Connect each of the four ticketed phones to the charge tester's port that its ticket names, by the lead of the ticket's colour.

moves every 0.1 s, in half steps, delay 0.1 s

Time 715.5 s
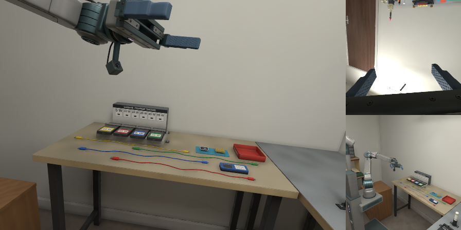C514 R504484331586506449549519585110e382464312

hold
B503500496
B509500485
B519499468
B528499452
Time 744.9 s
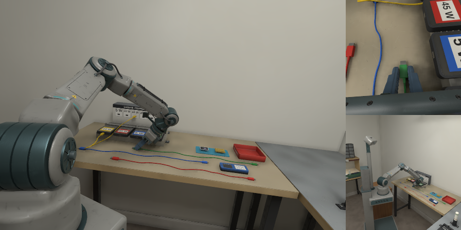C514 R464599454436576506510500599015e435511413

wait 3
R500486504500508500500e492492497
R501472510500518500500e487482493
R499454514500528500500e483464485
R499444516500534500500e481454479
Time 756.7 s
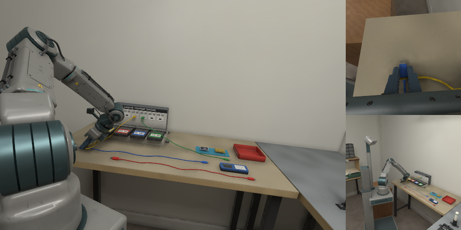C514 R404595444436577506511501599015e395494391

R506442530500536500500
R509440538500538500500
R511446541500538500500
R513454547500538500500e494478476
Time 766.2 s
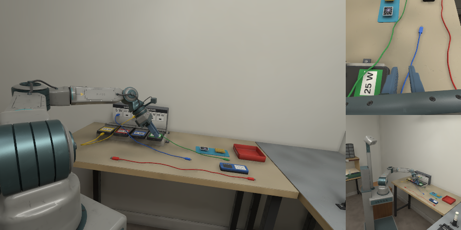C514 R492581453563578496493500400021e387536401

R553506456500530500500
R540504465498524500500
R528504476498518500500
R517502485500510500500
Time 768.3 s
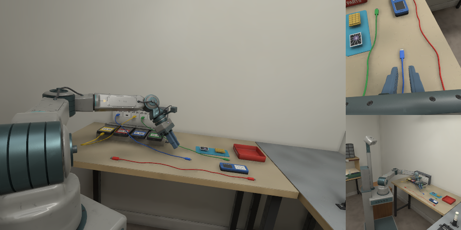C514 R516588441560577481470500405021e404541411

R541520491500504498500
R530514494
R516508497
R506502498
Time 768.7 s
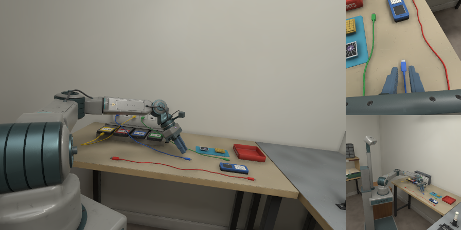C514 R523591440561577480468500405021e409542413

hold
hold
R508516497
R518532493
R518536493
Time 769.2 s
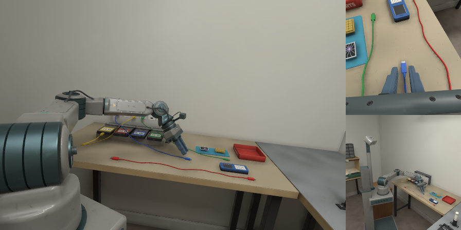C514 R525595439561577480469500405021e410544413

R510524497e506522502
R502512500
R502504500
hold
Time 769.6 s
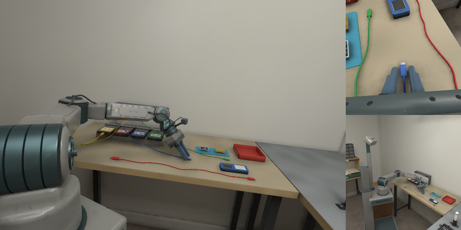C514 R526598439561577480469500405021e411547414

R500500500500500498479
hold
hold
hold
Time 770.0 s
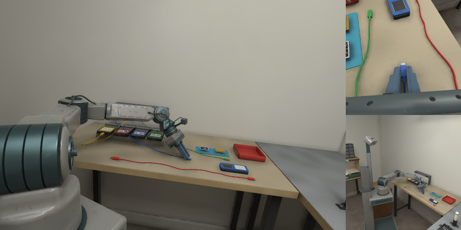C514 R526598439562576480469500405011e411547414

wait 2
R496486500500490500500
R490470503500480500500
R482454505500472500500
R477448510500466500500
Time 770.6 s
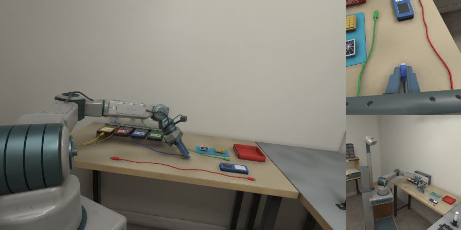C514 R524593440563576488481500402011e407541412

R469450510500462500500e458440479
R462460509500460500500
R457472511500460500500
R451482511500462500500
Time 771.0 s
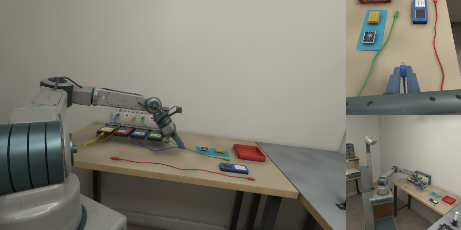C514 R517584442564577506509500400011e398527407

R445490510500462500500
R443494510500462500500
R441498510500460500500e471440462
R441500510498460500500
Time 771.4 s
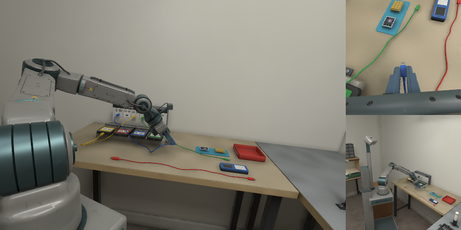C514 R505583444560577524536500407011e391513399

R439500510498460500500
R439500510500462500500
R439500510500462500500e472478468
R439500510500460500500e470496474
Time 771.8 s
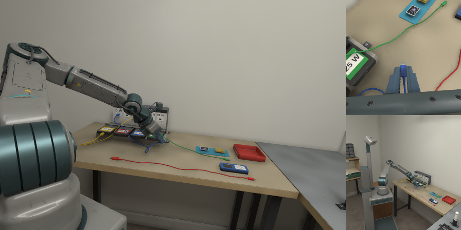C514 R492583446551577539561500420011e386505392

R439500510500460500500
R439500510500460500500
R437502510500460500500
R439506512500460500500
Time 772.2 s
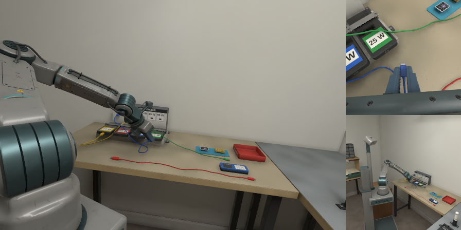C514 R478583448538577552581500441011e380506387

R439508514500460500500
R439510516500460500500
R443514520500460500500
R449518523500462500500
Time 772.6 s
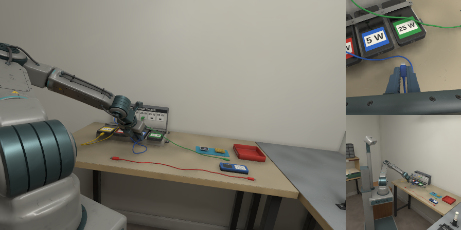C514 R466585451522577560594499467011e377509385

R464518529500466502500
R478518532500472502500
R492514529500480500500
R497510522500486500500e511520519
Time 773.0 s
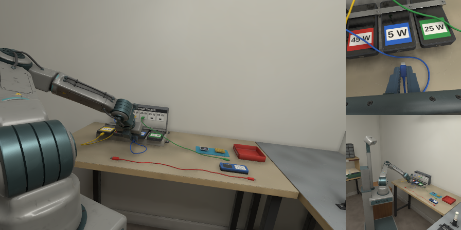C514 R460589457509577563599500487011e380512389

R499506512500492500500e505514512
hold
hold
hold
R502498506
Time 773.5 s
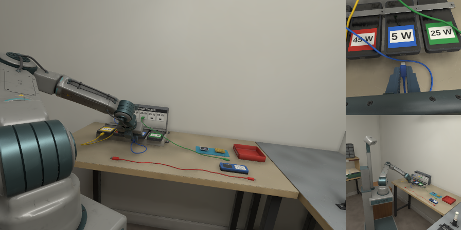C514 R460590459507577564600500490011e380514391

R503494512
R503494514
R501496512
R501500508
